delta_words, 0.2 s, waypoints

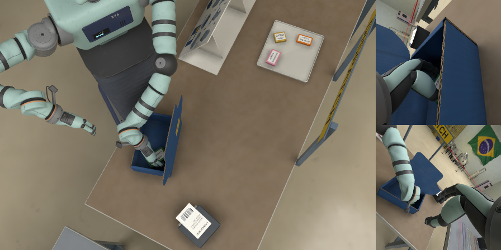R -432 1308 405, 13 99 -5, 92 -14 -37, 50, tips 13 8 104, 17 70 105, 4 71 105. L -231 1625 371, 22 96 15, -56 0 83, 51, tips 13 -8 105, 18 -71 105, 3 -71 105. Base. Camera 2422, -6 95 30, 100 6 0

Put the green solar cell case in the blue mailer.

R right 0 tipaway 0 open 1i500500500m500500500 L up 1 open 4t500502500i500498500m500498500 B500500500
